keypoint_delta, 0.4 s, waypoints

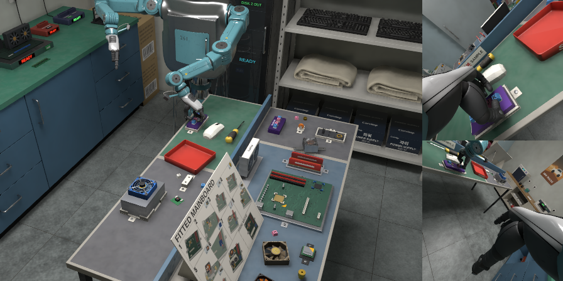R -475 975 2065, 1 100 0, 11 0 -99, 72, tips 15 -12 123, 15 106 124, 6 44 74. L -67 1109 1718, 0 100 0, -93 0 37, 13, tips 17 -27 106, 17 -67 107, 6 -43 74. Base. Camera 1987, 1 58 82, 100 -1 0

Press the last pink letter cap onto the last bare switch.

R500500500500500505501500496t500501500i500500500m500500500 L582435513499501509499501490t499501500m500500500 B500500500
